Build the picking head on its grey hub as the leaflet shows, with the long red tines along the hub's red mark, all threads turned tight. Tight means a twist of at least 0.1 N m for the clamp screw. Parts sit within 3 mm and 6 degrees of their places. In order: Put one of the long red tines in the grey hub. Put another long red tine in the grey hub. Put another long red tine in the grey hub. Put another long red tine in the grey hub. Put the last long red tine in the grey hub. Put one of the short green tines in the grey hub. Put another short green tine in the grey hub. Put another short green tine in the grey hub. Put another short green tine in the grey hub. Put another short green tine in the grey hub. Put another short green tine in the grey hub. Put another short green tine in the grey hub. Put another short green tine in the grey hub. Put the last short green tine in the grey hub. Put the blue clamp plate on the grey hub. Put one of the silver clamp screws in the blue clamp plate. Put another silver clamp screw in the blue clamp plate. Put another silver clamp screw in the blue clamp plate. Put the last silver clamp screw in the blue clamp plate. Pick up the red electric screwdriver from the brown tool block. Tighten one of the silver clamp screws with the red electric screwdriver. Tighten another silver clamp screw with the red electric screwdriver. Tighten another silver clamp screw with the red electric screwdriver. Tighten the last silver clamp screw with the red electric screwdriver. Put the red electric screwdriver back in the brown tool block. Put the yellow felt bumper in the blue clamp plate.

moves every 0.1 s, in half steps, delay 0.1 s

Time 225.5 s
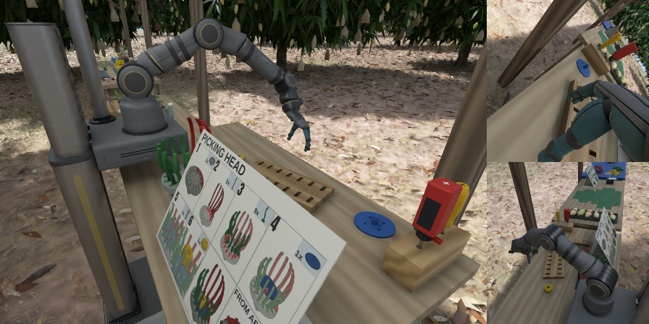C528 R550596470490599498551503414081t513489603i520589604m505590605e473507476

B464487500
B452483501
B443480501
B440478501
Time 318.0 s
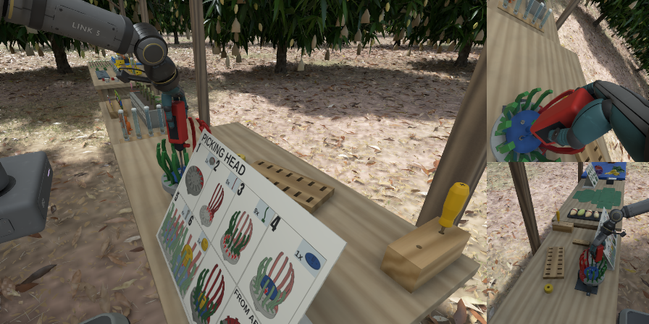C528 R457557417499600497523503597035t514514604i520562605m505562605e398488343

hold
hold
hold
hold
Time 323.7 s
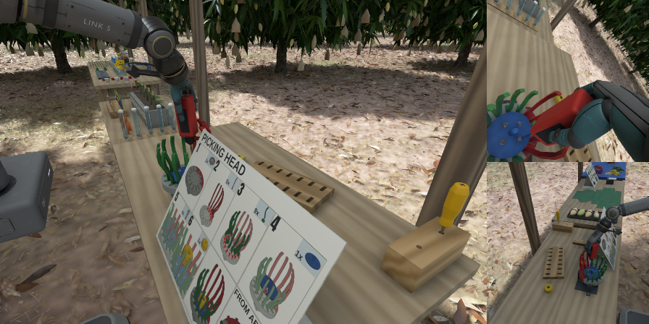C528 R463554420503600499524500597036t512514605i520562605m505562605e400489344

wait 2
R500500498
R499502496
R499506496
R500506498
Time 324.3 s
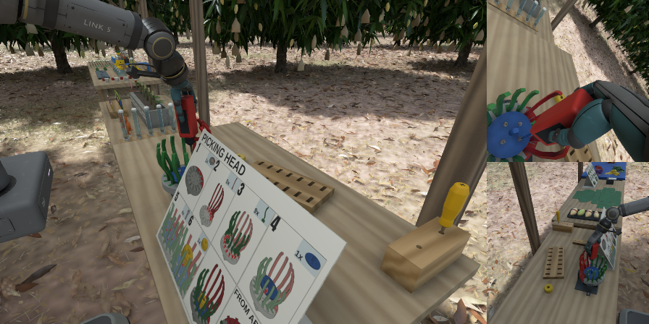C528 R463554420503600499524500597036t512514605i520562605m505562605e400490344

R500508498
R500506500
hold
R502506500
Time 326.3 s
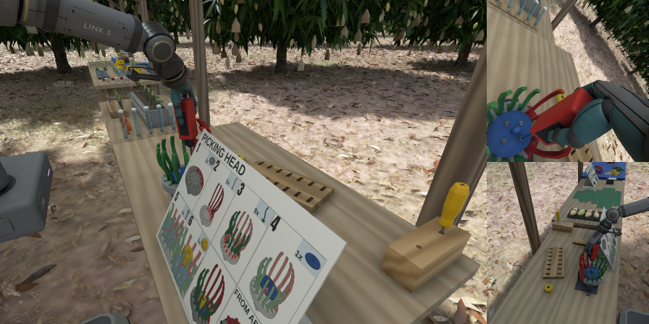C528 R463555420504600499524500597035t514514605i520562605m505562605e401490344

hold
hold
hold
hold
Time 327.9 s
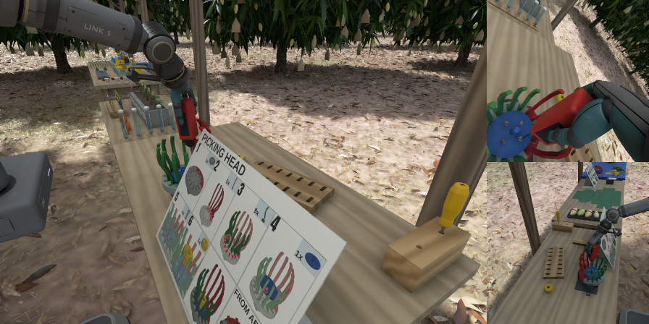C528 R463556420504600499524500597035t514514605i520562605m505562605e401490344

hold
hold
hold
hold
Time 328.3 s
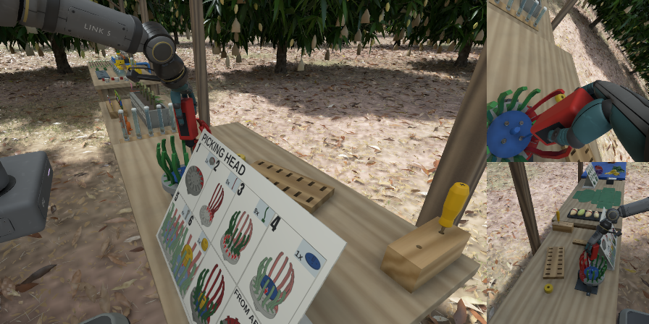C528 R463556420504600499524500597035t514514605i520562605m505562605e401490344

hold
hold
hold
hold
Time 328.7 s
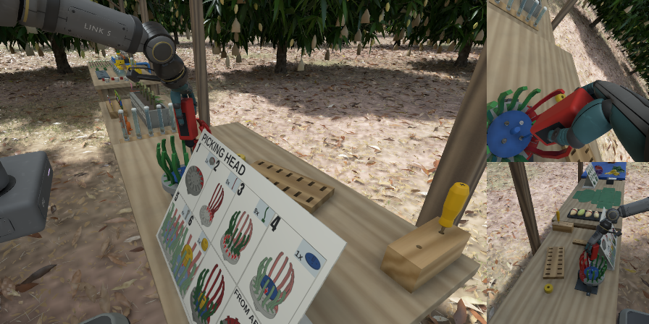C528 R463556420504600499524500597035t514514605i520562605m505562605e401490344

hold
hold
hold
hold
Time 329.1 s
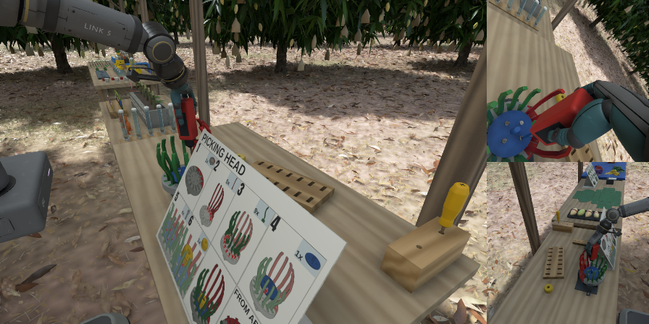C528 R463556420504600499524500597035t514514605i520562605m505562605e401490344

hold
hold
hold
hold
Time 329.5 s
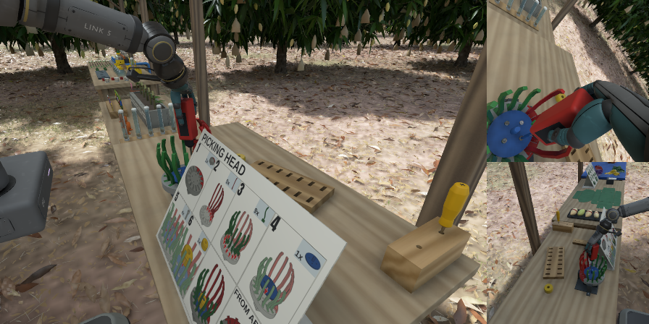C528 R463556420504600499524500597035t514514605i520562605m505562605e401490344

R500506500
R500510500
R502514500
R502518500
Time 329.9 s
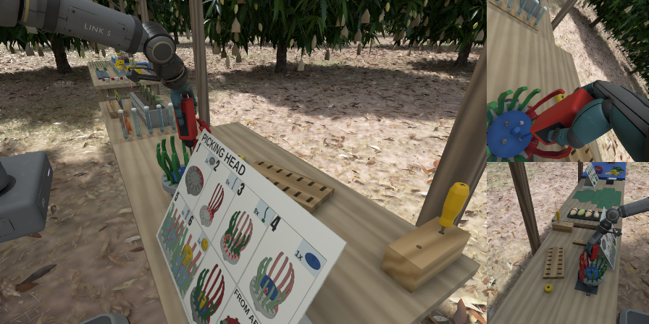C528 R463556420504600499524500597035t514514605i520562605m505562605e401490344

hold
R501518498
hold
hold
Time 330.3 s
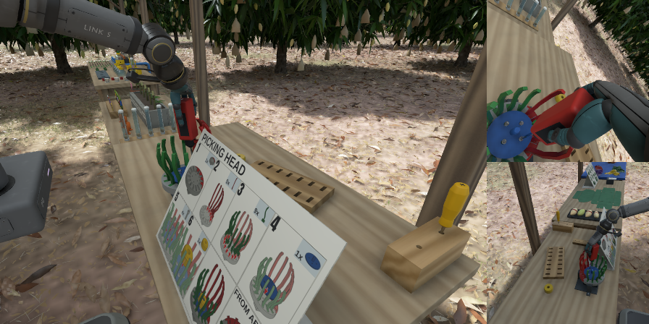C528 R463556420504600500524499597035t514514605i520562605m505562604e401490344

R504516499m500482494
hold
hold
hold
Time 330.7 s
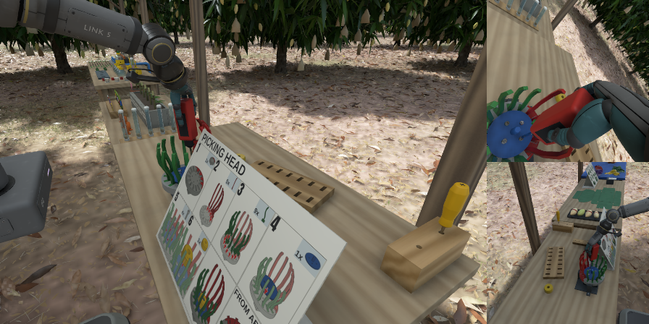C528 R463556420504600499524500597035t514514605i520562605m505562604e401490344

hold
hold
hold
hold
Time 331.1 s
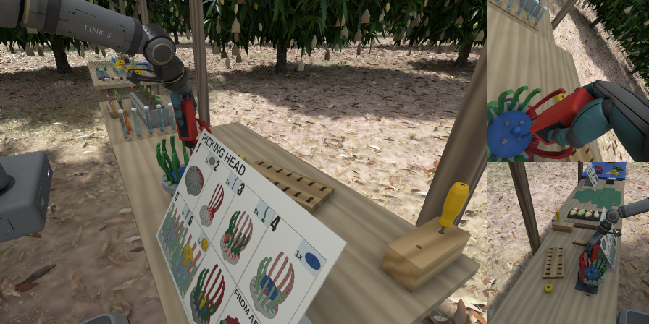C528 R463556420504600499524500597035t514514605i520562605m505562604e401490344

hold
hold
hold
R502512500
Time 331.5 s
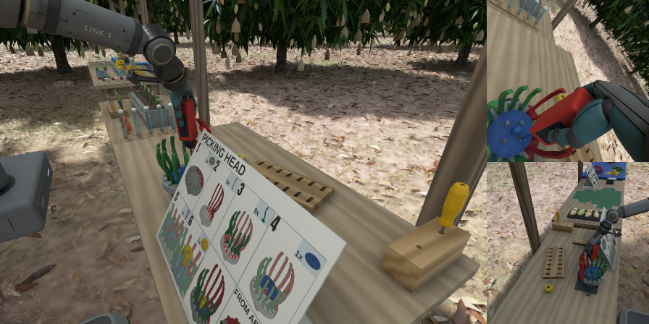C528 R463557420504600499524500597035t514514605i520562605m505562605e401490344

hold
hold
hold
hold
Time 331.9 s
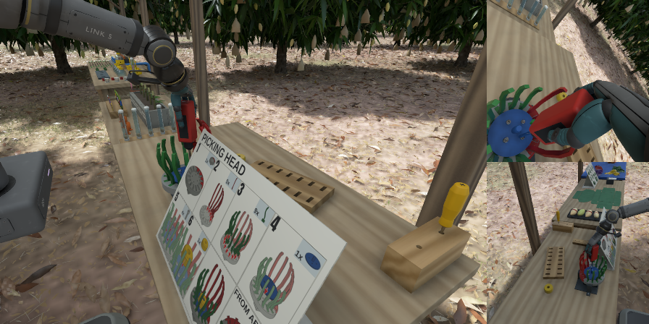C528 R463557420503600499524500597036t514514605i520562605m505562605e401490344

hold
hold
hold
hold
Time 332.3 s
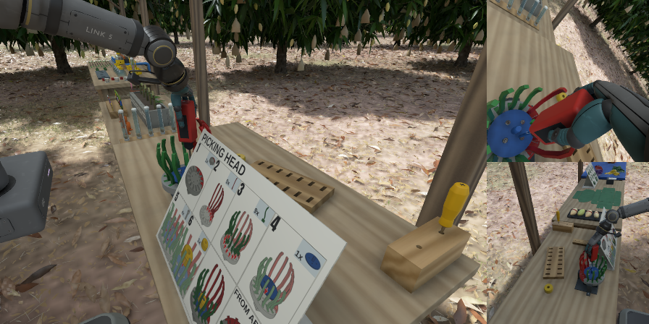C528 R463557420504600499524500597035t514514605i520562605m505562605e401490344

hold
hold
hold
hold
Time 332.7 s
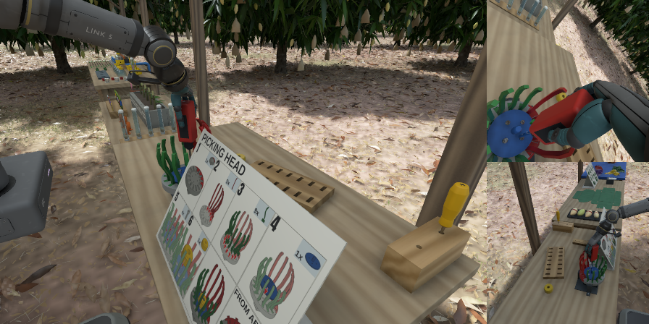C528 R463557420504600499524500597035t514514605i520562605m505562605e401490344

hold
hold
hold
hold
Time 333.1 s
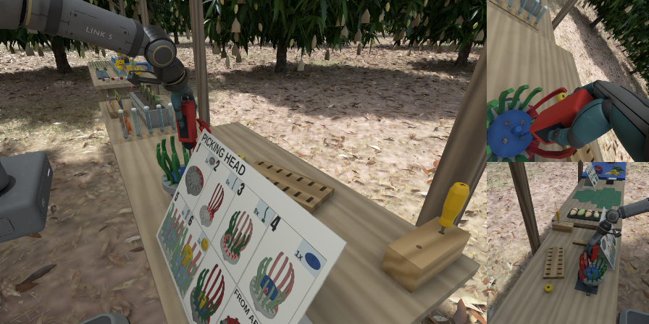C528 R463557420504600499524500597035t514514605i520562605m505562605e401490344

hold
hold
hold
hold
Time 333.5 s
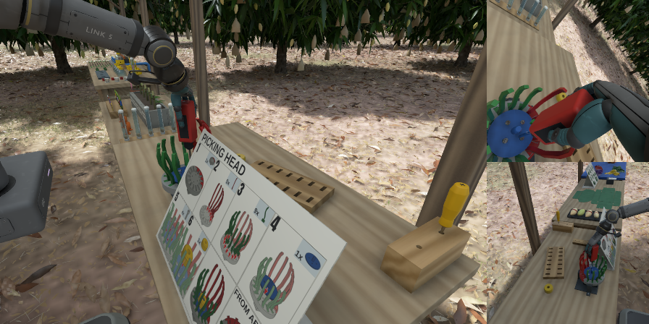C528 R463557420504600499524500597035t514514605i520562605m505562605e401490344

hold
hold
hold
Rt505539485m499481493
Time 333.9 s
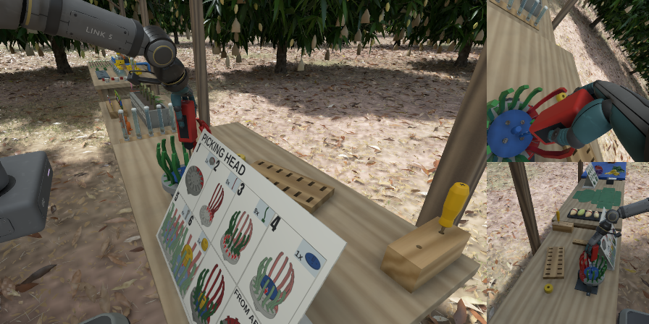C528 R463557420504600499524500597035t514514605i520562605m505562605e401490344

hold
hold
hold
hold
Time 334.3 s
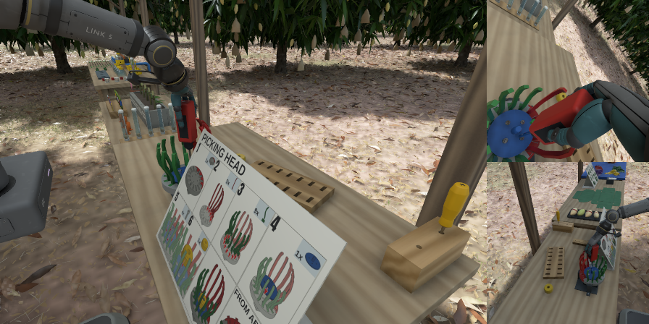C528 R463557420504600499524500597035t515514605i520562605m505562605e401490344

hold
hold
hold
hold
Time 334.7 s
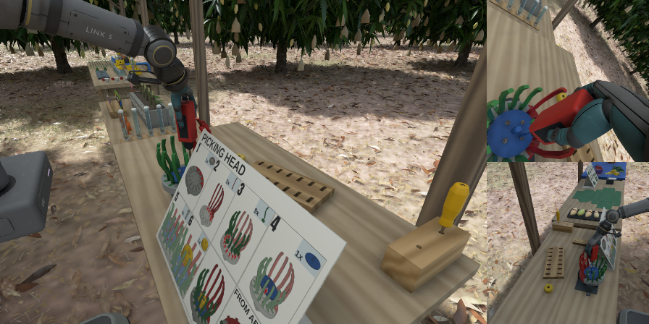C528 R463557420504600499524500597035t515514605i520562605m505562605e401490344

hold
hold
hold
hold
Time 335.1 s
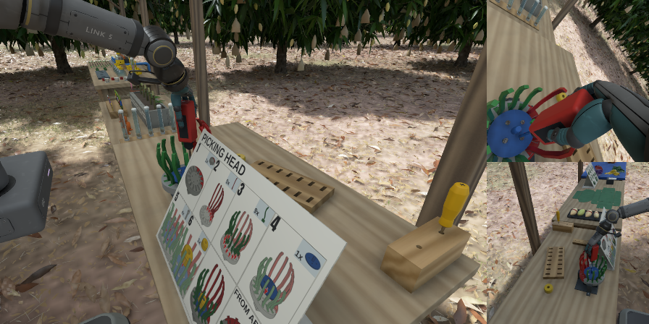C528 R463557420504600499524500597035t515514605i520562605m505562605e401490344

hold
hold
hold
hold
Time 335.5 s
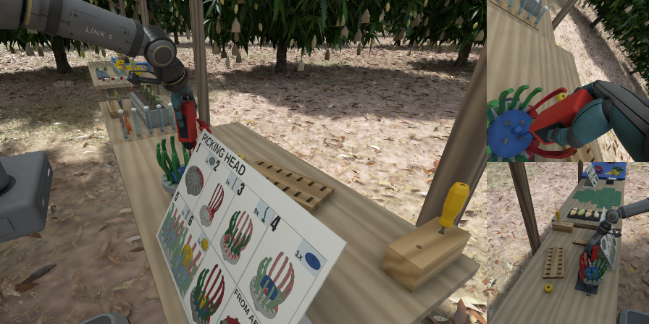C528 R463557420504600499524500597035t515514605i520562605m505562605e401490344

hold
hold
hold
Rt502539485m500481492
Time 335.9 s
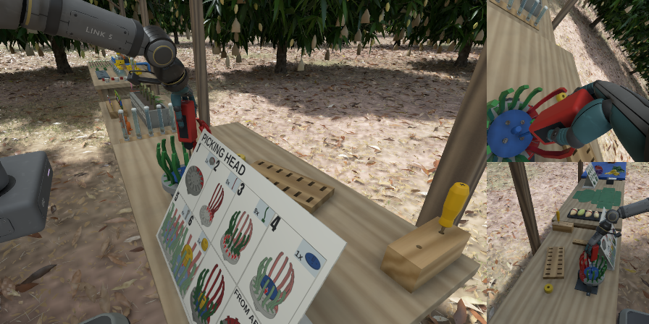C528 R463557420504600499524500597035t515514605i520562605m505562605e401490344

hold
hold
hold
hold
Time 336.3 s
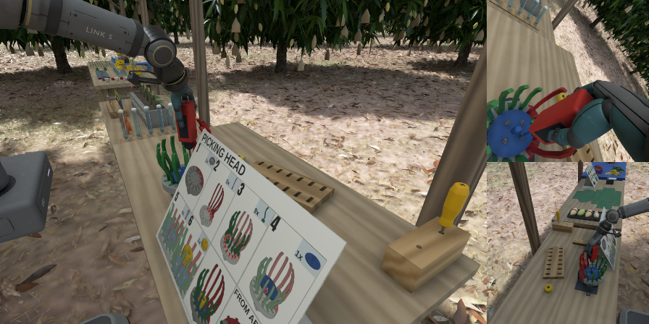C528 R463557420504600499524500597035t514514605i520562605m506562605e401490344

hold
hold
hold
hold
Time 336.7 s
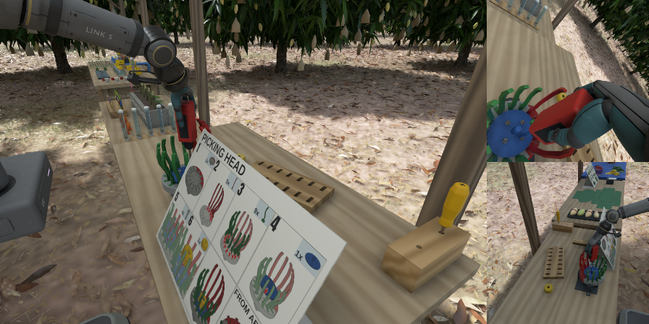C528 R463557420504600499524500597035t514514605i520562605m506562605e401490344

hold
Rt505539485
hold
hold
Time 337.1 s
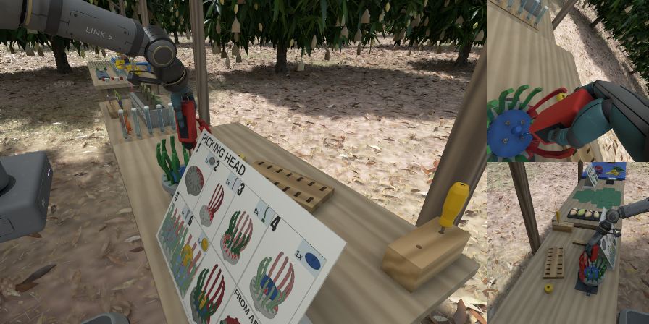C528 R463557420504600499524500597035t514514605i520562605m506562605e401490344

hold
hold
hold
hold
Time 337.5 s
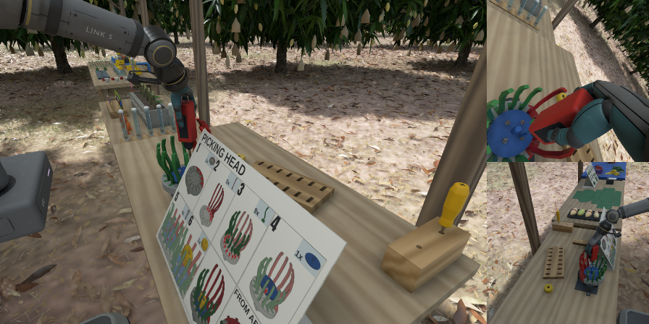C528 R463557420504600499524500597035t515514605i520562605m506562605e401490344

hold
hold
hold
hold
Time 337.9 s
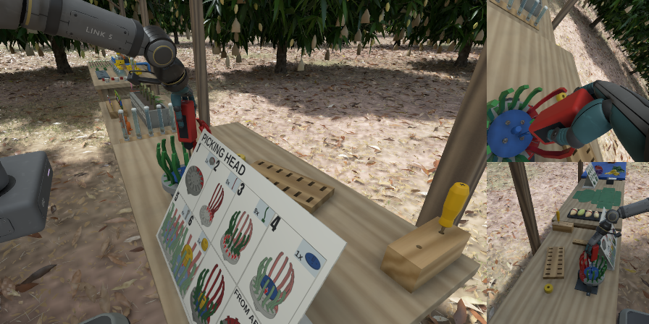C528 R463557420504600499524500597035t515514605i520562605m506562605e401490344

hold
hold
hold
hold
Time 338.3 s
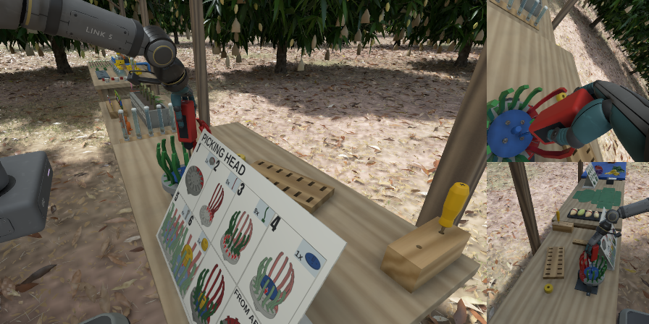C528 R463557420504600499524500597035t515514605i520562605m506562605e401490344

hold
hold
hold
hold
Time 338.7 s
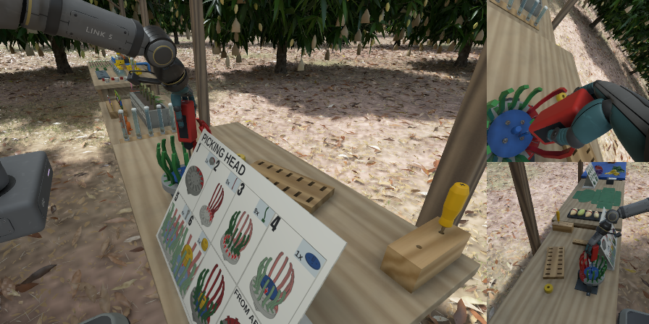C528 R463557420504600499524500597035t515514605i520562605m506562605e401490344

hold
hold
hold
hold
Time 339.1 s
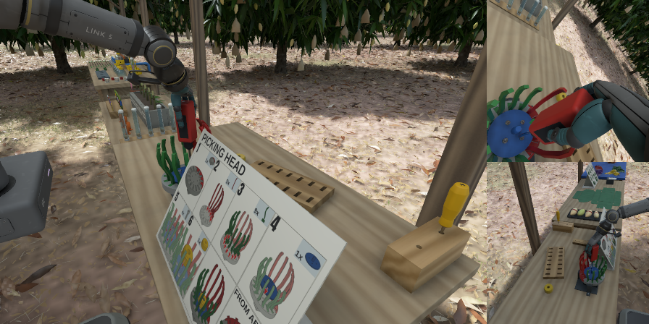C528 R463557420504600499524500597035t515514605i520562605m506562605e401490344

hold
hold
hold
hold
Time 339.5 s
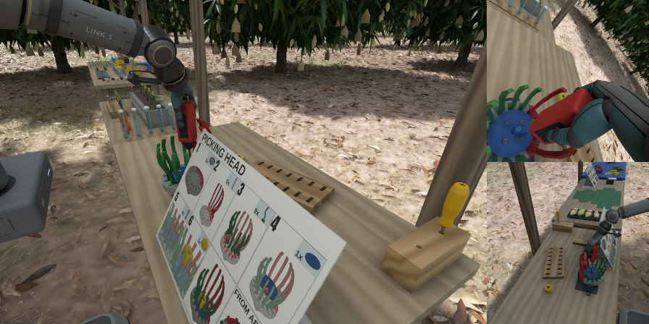C528 R463557420504600499524500597035t515514605i520562605m506562605e401490344

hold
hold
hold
Ri498482495m498480492
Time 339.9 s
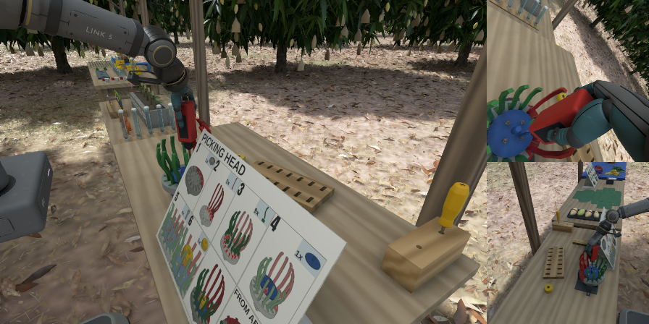C528 R463557420504600499524500597035t515514605i520562605m506562605e401490344

hold
hold
R502508500
R502510500
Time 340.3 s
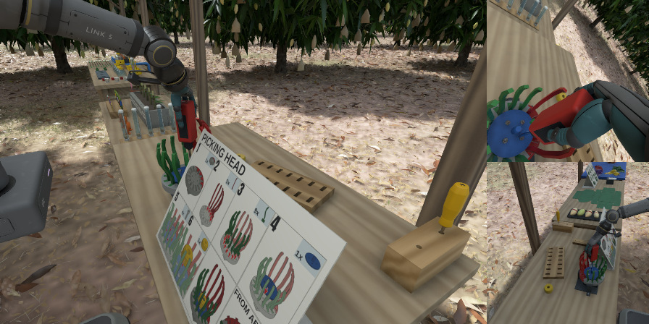C528 R463557420504600499524500597035t515514605i520562605m505562605e401490344

hold
hold
hold
hold
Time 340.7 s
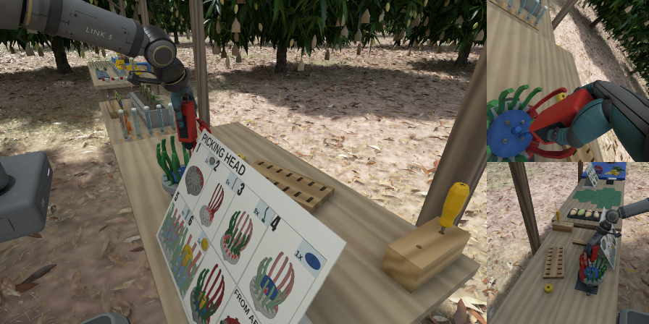C528 R463557420504600499523500597035t515514605i520562605m505562605e402490344

hold
hold
hold
hold
